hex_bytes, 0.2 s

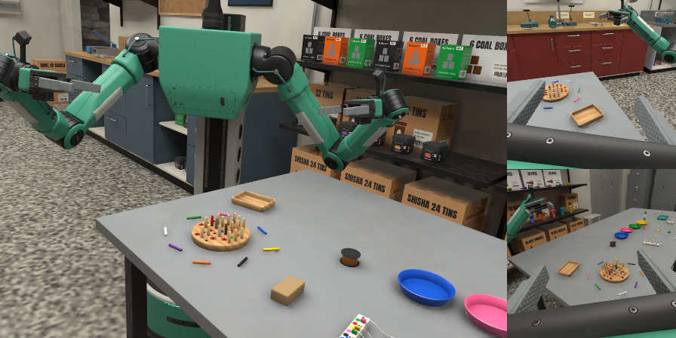R -384 146 973, 99 8 -14, -13 -13 -98, 110. L 237 188 1147, -91 9 -41, -39 18 90, 110. Camera 435, 2 31 95, 100 -7 0

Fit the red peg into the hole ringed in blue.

8008008008008008005D1800800800800800800000
